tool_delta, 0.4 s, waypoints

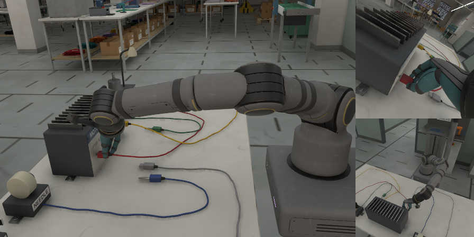R -206 416 745, -30 95 7, 23 0 97, 10, tips 12 26 104, 17 50 105, 3 47 105. Base. Camera 477, -2 40 92, 100 4 0

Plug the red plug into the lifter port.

R506498501500500500490t504522491i499485494m501492496 B500500500
